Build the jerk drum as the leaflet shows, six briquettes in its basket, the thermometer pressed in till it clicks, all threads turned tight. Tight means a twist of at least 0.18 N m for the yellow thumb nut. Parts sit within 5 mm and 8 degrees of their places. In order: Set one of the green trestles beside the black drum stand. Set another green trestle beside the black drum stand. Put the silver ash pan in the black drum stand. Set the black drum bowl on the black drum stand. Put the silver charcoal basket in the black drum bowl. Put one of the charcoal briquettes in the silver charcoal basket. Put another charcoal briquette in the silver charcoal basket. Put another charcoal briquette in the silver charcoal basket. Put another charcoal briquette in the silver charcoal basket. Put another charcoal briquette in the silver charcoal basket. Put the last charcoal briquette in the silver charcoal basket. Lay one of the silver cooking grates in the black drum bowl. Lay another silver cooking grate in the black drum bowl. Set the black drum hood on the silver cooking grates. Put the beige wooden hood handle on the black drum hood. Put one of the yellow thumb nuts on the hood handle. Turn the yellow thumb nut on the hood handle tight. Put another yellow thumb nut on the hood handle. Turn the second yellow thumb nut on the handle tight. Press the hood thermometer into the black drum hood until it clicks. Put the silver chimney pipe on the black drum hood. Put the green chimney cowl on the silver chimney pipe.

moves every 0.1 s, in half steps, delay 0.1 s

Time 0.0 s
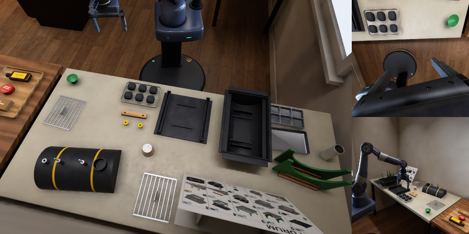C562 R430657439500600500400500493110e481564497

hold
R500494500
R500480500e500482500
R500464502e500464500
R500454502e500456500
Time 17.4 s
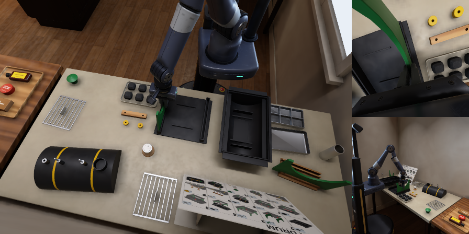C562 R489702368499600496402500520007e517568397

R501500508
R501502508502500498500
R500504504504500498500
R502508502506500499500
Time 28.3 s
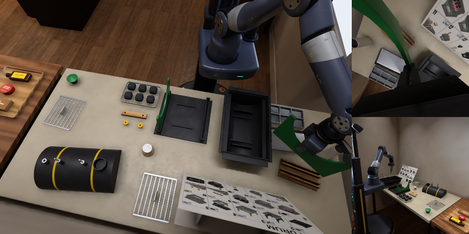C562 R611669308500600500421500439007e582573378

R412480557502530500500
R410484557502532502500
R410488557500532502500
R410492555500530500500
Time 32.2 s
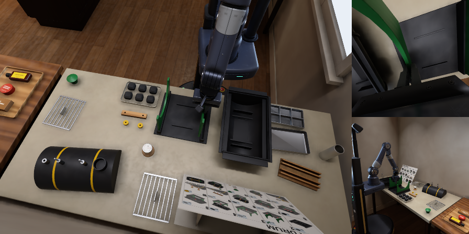C562 R534698359500600500402500519007e544562390

R508500499496502500500
R508500499
R508500499
R508500499498500500500
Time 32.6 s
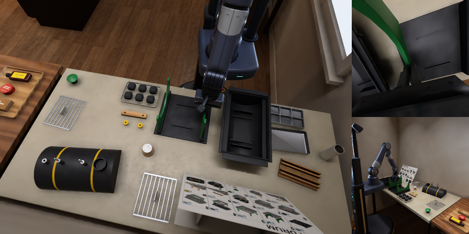C562 R536699358499600497402500520007e545562389

R506502497
R504504500
R502504500
R502502502
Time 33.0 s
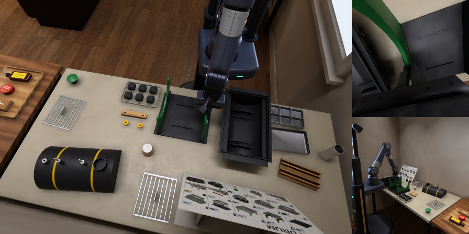C562 R537700358499600497402500520007e545562388

R504500501
R506498499
R504498500
R498500502
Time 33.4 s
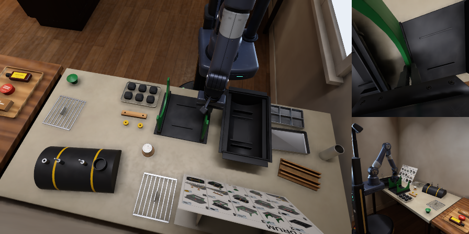C562 R538701357499600497402500520007e546563387

R497500506
R499500508
R501500508498500500500
R501500508
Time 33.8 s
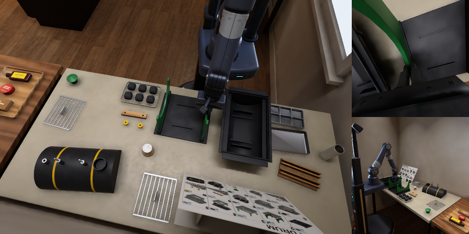C562 R538701358499600497402500520007e545563387

R501500506502500500500
R500504504504500498500
R500506500506500497500
R498508498
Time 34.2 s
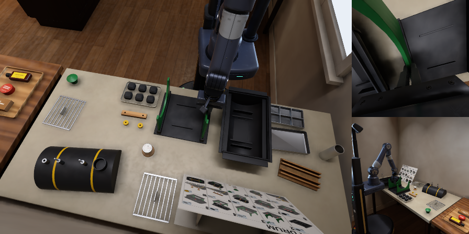C562 R538702359500600497402500520007e545564386

R498508498504500500500
R498506498
R500506498
R500508500
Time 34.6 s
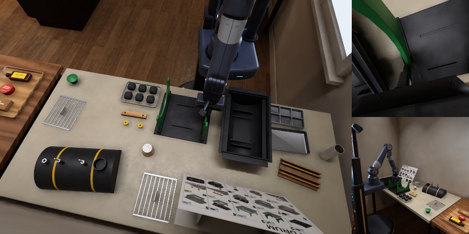C562 R538705359501600501402501520007e544566384

R500508500
R500506500
R498506500
R498506500
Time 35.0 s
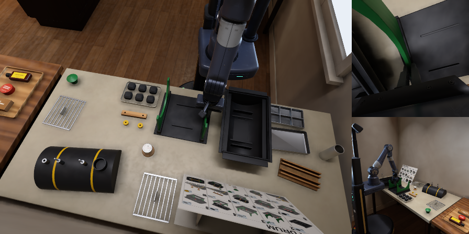C562 R538707358500600501402500520007e544567381

R500506500
R500504500
hold
hold
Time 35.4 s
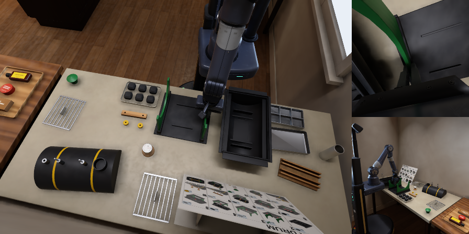C562 R538709358500600501402500520007e543569380

R498498500500500500518
hold
hold
R500500502
